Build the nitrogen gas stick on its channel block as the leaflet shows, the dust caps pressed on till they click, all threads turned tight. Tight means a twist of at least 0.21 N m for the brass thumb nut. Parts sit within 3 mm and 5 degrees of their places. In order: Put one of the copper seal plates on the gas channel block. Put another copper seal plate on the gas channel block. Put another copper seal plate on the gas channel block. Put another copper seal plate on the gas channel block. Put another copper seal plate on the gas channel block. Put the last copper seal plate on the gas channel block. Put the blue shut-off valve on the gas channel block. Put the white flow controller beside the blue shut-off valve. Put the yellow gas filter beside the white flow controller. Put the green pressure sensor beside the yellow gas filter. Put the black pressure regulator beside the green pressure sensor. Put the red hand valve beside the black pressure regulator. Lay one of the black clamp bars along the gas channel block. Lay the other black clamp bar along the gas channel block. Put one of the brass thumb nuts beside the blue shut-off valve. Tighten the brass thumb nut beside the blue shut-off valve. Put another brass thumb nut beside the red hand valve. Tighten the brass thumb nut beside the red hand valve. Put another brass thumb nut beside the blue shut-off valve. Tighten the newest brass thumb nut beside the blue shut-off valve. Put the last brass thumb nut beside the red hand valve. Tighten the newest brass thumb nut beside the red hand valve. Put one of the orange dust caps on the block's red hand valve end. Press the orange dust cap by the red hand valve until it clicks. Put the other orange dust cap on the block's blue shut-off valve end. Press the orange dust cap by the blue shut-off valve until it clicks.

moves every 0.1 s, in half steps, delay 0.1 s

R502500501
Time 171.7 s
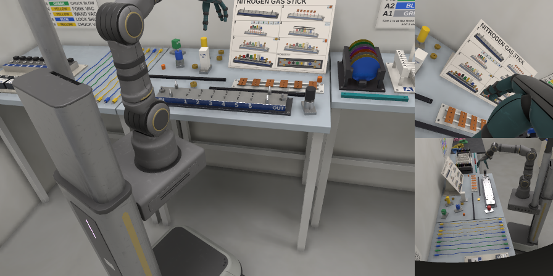C539 R493599525500600500564500577081t513490603i518589604m503590605e439565437

B501497501
B502491505
B504481511
B506471516
B509461521
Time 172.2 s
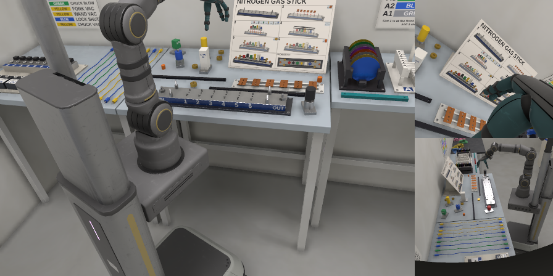C539 R496599524500600500562500578081t513490603i518589604m503590605e444565434

B511453526
B514446531
B515439534
R503500499 B517434537
B517430539
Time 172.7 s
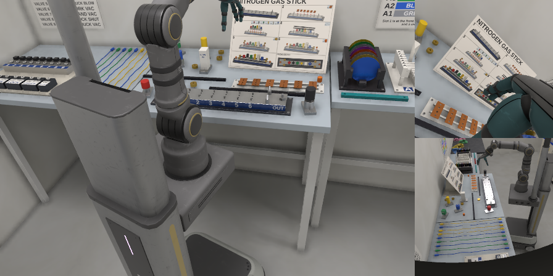C539 R509599519500600500555500584081t513490603i518589604m503590605e463565426

B518428541
B518427541
B519427541
B518429540
B517432538
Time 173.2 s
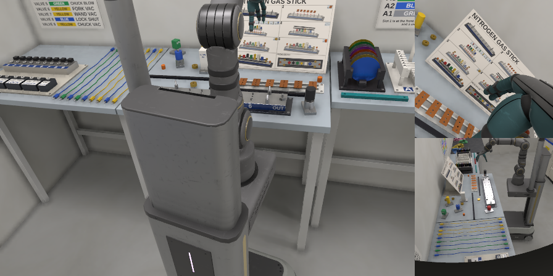C539 R530599514500600500542500591081t513490603i518589604m503590605e496565416

B516436536
B515442533
B513449529
B510457524
B507466519
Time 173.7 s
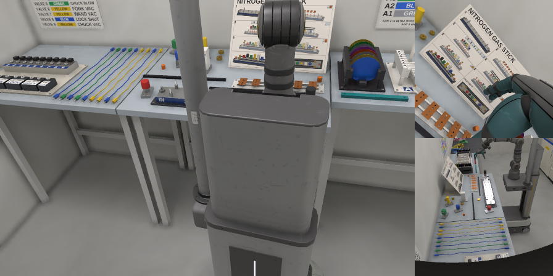C539 R548599513500600500531500595081t513490603i518589604m503590605e530565410

B505475514
B503486508
hold
hold
hold
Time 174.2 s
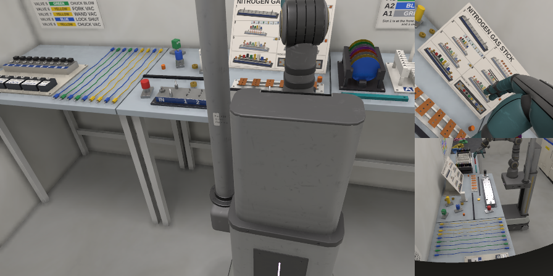C539 R552599512500600500528500596081t513490603i518589604m503590605e537565410

hold
hold
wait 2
R502508501e500508500
R502522501e500522500
R502542501e500540500
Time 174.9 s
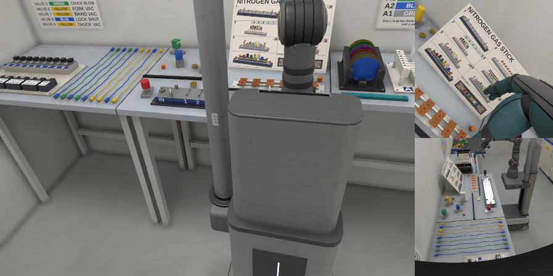C539 R552600512500600500528500596081t513490603i518589604m503590605e537566410

R502556501e500552500
R502566501e499556497
R502564501e499556497
R503556499e500554500
R502540501e502554501
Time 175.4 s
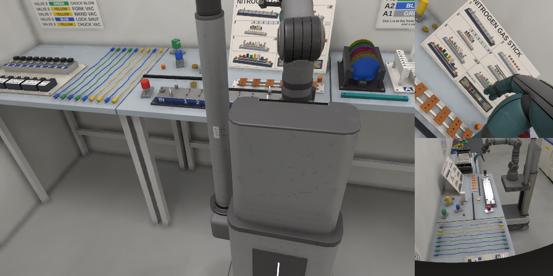C539 R552612512500600500528500596081t513490603i518589604m503590605e537577410

hold
R500508500
hold
hold
hold
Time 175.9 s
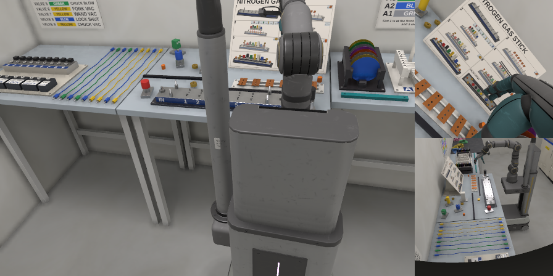C539 R551615512500600500528500596081t513490603i518589604m503590605e537581410

R521526509t500501500i500499500m500499500
R542556516t500506501i500494501m500493500
R568592524t500510501i500493501m500489500
R584614529503498499500t500508501i500493501m500495500
R593626533i500495500m500495500
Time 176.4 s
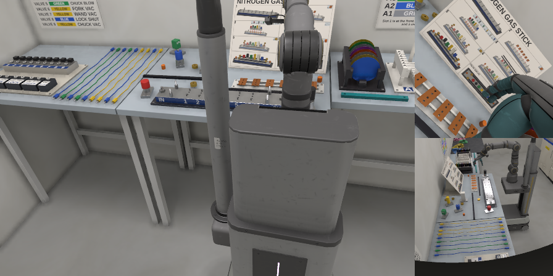C539 R560627516500600500528500596070t513498605i518582605m503581605e538581413

R597630535t500510501i500493501m500497500
R598632534503500499500t500501500i500499500m500498500
R594630531t500508500i500496500m500497500
R583614526t500496499i500502499m500500499
R567590523m500501500
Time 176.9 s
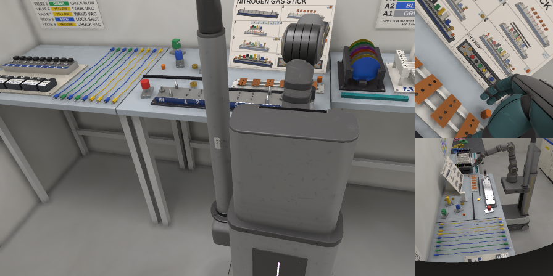C539 R578652522500600501527499596059t513505605i518576606m503578605e543582425

R542554513503500499500m500501500
R520526506i500501500
hold
hold
hold
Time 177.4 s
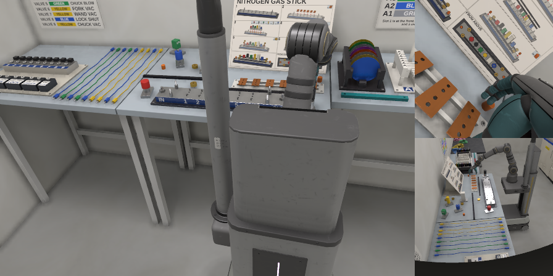C539 R584661524500600503527497596066t513500604i518579605m503579605e547585433

R498508499
R497518498500502500500
R497530498
R498534499
R500526500
hold
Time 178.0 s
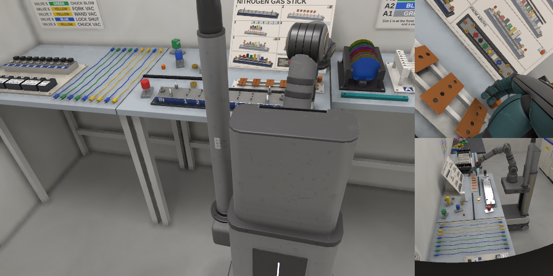C539 R584666524500600503528497596066t513500604i518579605m503579605e547585433

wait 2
R502500501t500504500i500497500m500497500
Rt500506500i500495500m500495500
Rt500506500i500495500m500495500
Rt500506500i500495500m500495500
Rt500506500i500495500m500495500
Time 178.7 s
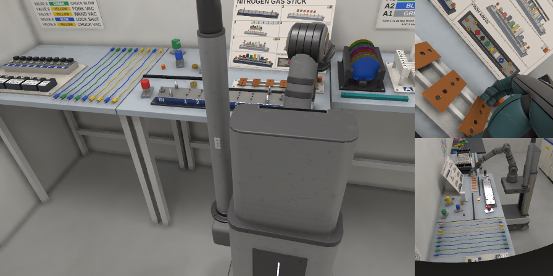C539 R584667524500600503528497596057t513505604i518574605m504574605e548586434

Rt500501500i500495500m500495500
Rt500504500i500498500m500499500
Rt500505500
R500496500t500506500m500501500
R494472498
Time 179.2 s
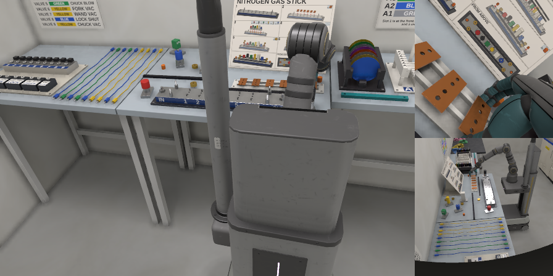C539 R584667524500600503528497596053t513507604i518572605m504573605e548586434

R484444494i500498500m500499500
R451424484
R415422472
R381440462
R365460458
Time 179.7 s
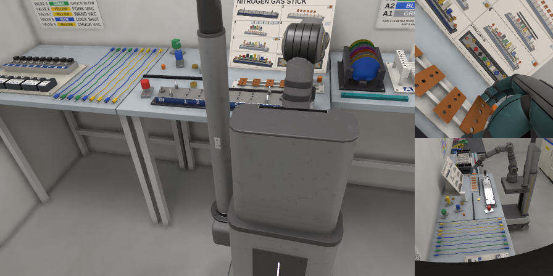C539 R575655521500600503528497596053t513507604i518572605m504573605e543583427

R357476455
R355482454
R353484453
R355486454
R358502456
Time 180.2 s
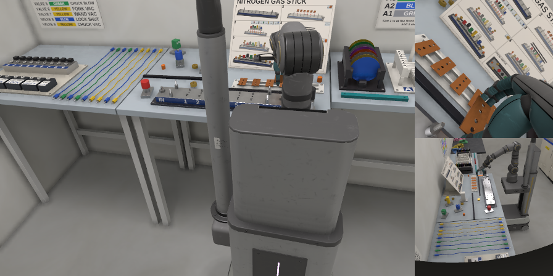C539 R542650511501600503528497596053t513507604i518572605m504573605e536581408

R369522459
R401546468
R440558482
R474548492
hold
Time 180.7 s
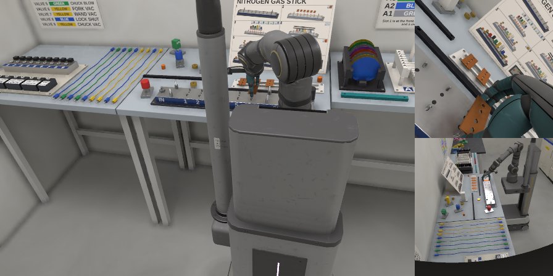C539 R523657504501600503528497596053t513507604i518573605m504573605e534581406

hold
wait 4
R503498502
hold
hold
hold
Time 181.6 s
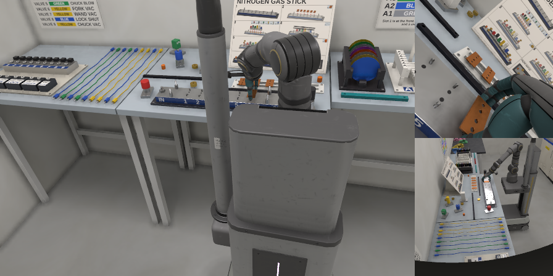C539 R523659504500600503528497596053t513507604i518573605m504573605e534581407

R502500501
R503502499
R501504498
R501506498
R500508500
R502510501
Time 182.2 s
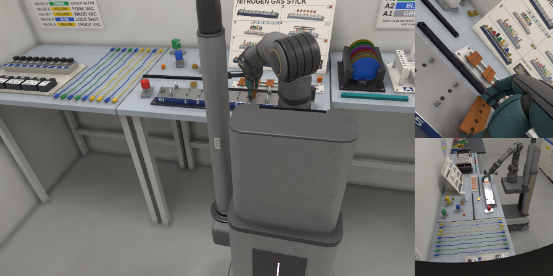C539 R523659504500600503528497596053t513507604i518573605m504573605e534581407

R502508501
R503506499
hold
hold
R502500501
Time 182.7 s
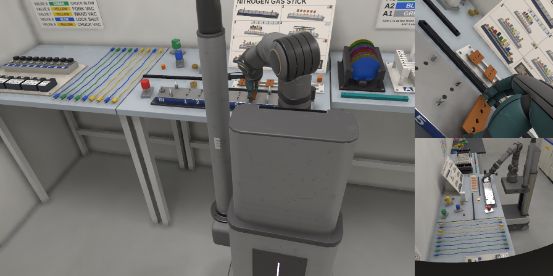C539 R523661504500600503528498596053t513507604i518572605m504573605e534581408

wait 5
Rt501502500i500499500m500499500
Rt500501500i500499500m500499500
Rt500499500i500501500m500501500
Rt500498500i500502500m500502500
Rt500498500i500503500m500503500
Rt500497500i500503500m500503500
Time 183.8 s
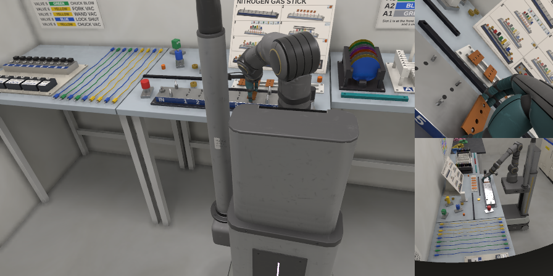C539 R523661504500600503528497596056t513505604i518574605m503575605e534581408

Rt500493500i500505500m500505500
Rt500493500m500503500
Ri500502500
Rt500499500
R504486501t500501500
R506456502
